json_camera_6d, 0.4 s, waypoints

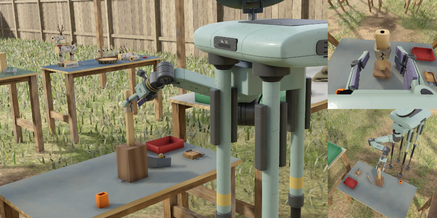R -132 -29 1984, -56 45 70, 70 -19 69, 67. Base. Camera 784, -4 -97 -24
{"arm": {"position": [-0.132, -0.029, 1.984], "rotation": [-0.442, -0.874, 0.202, 0.699, -0.195, 0.688], "gripper": 0.067}, "base": [0.000, 0.000, 0.000]}

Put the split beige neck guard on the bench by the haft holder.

{"arm": {"position": [-0.150, -0.015, 2.004], "rotation": [-0.439, -0.873, 0.212, 0.705, -0.189, 0.683], "gripper": 0.039}, "base": [0.000, 0.000, 0.000]}
